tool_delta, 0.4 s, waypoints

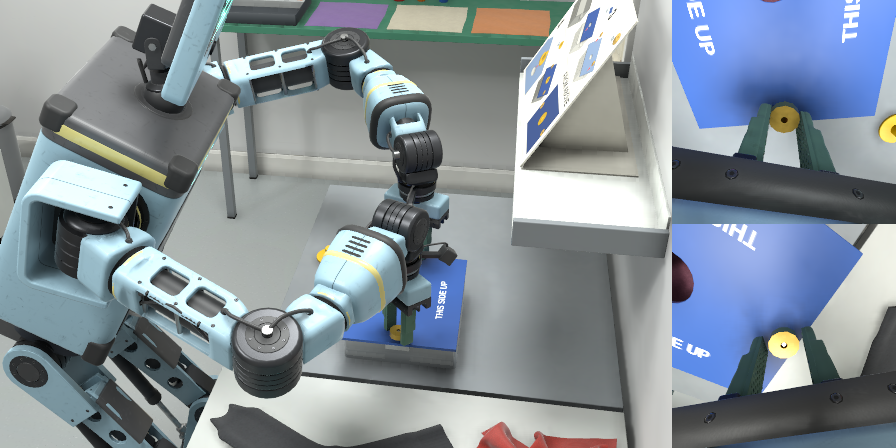R 81 950 1167, 0 100 0, 53 0 -84, 37. L 126 944 1397, 0 100 -1, -87 0 49, 28. Base. Camera 1041, -1 53 85, 100 2 0

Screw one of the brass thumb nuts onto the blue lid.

R500500500500500490506 L500500500500500500494 B500500500
